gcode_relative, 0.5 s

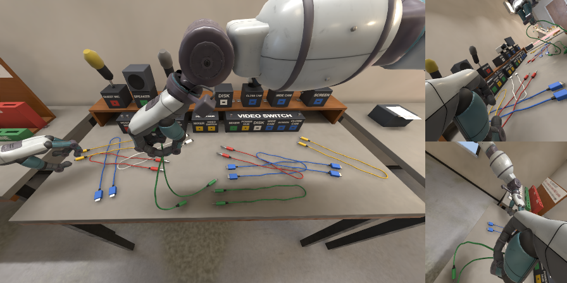R 482 126 201, 0 0 -100, -2 100 0, 0, tips 24 49 132, 28 62 134, 9 56 78. L 570 505 67, 31 -39 -86, -53 68 -50, 14, tips 24 -34 133, 26 -82 136, 8 -54 93. Base. Head 0 45. Camera 246 0 484, 71 0 -71, 0 -100 0

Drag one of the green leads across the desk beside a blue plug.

T1 G91 G1 X-13.3 Y54.8 Z-65.8 A0.2 B0.2 C0.0 S0.1
